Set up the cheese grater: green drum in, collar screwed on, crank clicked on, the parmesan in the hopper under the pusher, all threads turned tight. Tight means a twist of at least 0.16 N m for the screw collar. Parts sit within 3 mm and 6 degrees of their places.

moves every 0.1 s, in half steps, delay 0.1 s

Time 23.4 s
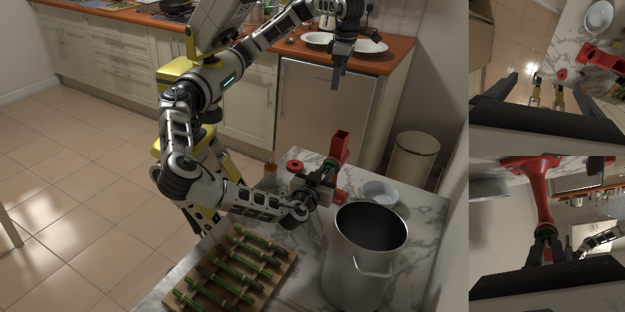C535 R567650448558500581419506558018e469619403 L582611507500600500456500410110e565569576

R507500509
hold
R501498505
R501498505
R501498505500500500511
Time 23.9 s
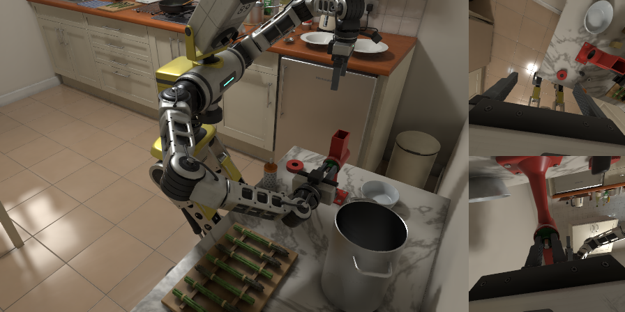C535 R568650449559500581419506559018e471620403 L582611507500600500456500410110e565569576

hold
hold
hold
R500500500
R491500488
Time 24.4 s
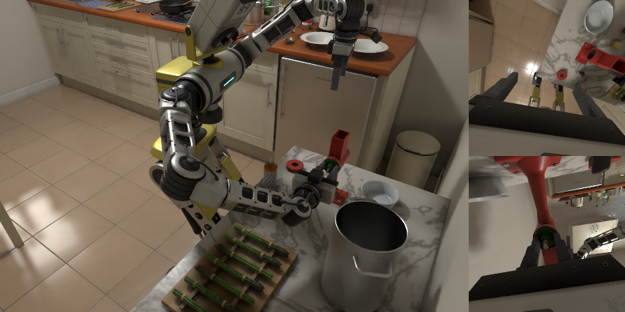C535 R568650450558500581419506558029e471620403 L582611507500600500456500410110e565569576

R481500473498500499500
R470498457492500502500
R466488452485500505540e465470493
R473458463476500509540e461450495 Le500502500
R483426478466498510537e466436498
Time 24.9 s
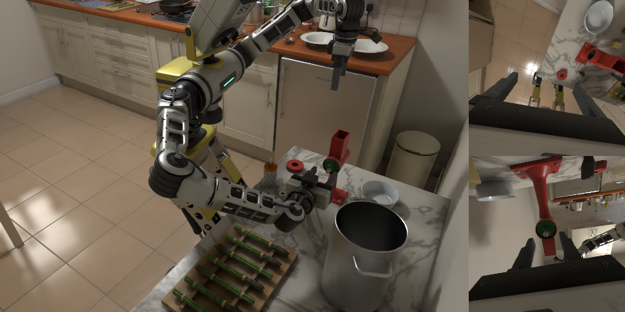C535 R562648441558508581419509558064e465617402 L582611507500600500457500410110e565569576

R491406492461496511500
R496404507460496513500
R496418535460496513500
R493438563460494516500
R490460587460494516500e517422522
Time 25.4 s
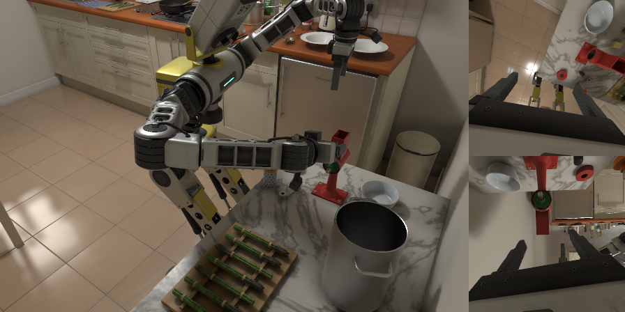C535 R560625444553543574415519550086e459599403 L582611507500600500456500410110e565569576

R488480602461494514500e526424527
R486498610461492514500e539428532
R486512610463492515500e551422544
R488526607463492515500
R487542600462490517500
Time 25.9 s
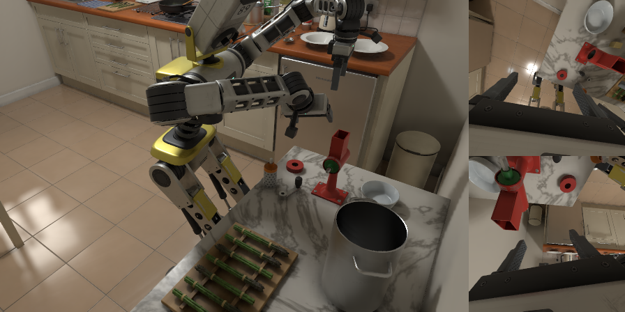C535 R557623472540573555409522536086e467578411 L582611507500600500456500410110e565569576

R487562585464488518500
R487580569464488518500
R489594549465490519500e582460589
R490604536465488519500e586476591
R492610521465488519500e588498587
